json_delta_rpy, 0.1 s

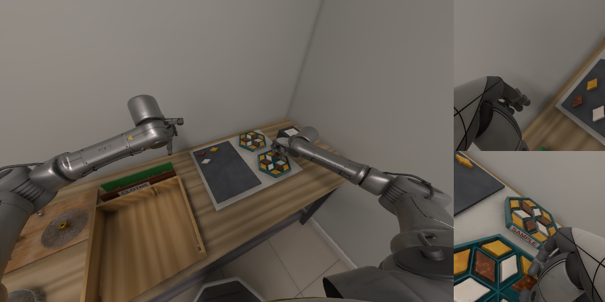R 676 -395 49, 0 0 -100, 97 25 0, 12, tips 16 31 122, 18 70 123, 7 47 73, -10 44 65. L 661 125 239, 0 0 -100, -100 0 0, 104, tips 9 10 133, 25 -112 135, 6 -113 135, -11 -113 131. Camera 137 -16 658, 71 -13 -69, -17 -98 0

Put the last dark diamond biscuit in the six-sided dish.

{"right": {"position": {"x": 0.4, "y": 0.0, "z": -0.1}, "grip": 0.00}}
